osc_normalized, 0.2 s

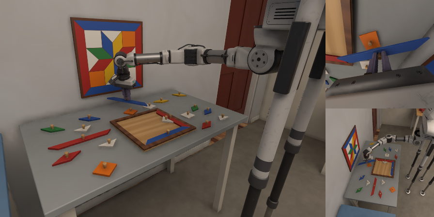R 859 222 84, 11 -18 -98, 88 48 1, 12. Base. Camera -56 736 449, 70 -60 -38, -64 -77 3

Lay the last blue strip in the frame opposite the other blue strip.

[-0.098, 0.004, -0.004, 0.001, -0.002, -0.420, 1.00, 0.000, 0.000, 0.000]
